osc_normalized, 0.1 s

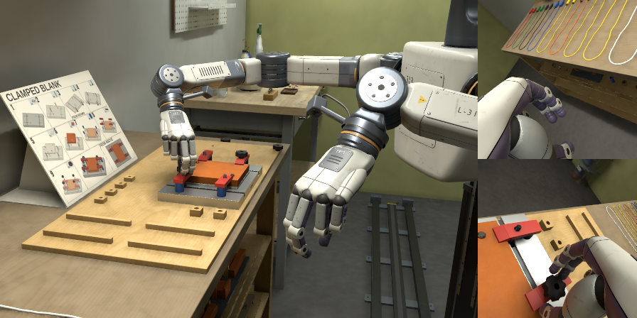R 620 -209 85, 0 4 -100, -15 99 4, 40, tips 15 19 124, 24 74 126, 6 74 125, -10 41 66, -22 39 60. L 505 412 167, 4 1 -100, -85 -53 -4, 32, tips 15 -23 124, 23 -70 126, 6 -70 125, -10 -40 66, -22 -39 59. Base. Camera 752 1081 494, -20 -94 -29, -98 20 3

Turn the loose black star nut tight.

[0.004, -0.001, 0.002, 0.000, 0.000, 0.339, 0.17, 0.000, 0.000, 0.000, 0.000, 0.000, 0.000, 0.000, 0.000, 0.000, 0.000, 0.000, 0.000, 0.000, 0.000, 0.000, 0.000, 0.000, 0.000, 0.000, 0.000, 0.000, 0.34, 0.000, 0.000, 0.000, 0.000, 0.000, 0.000, 0.000, 0.000, 0.000, 0.000, 0.000, 0.000, 0.000, 0.000, 0.000, 0.000, 0.000, 0.000]
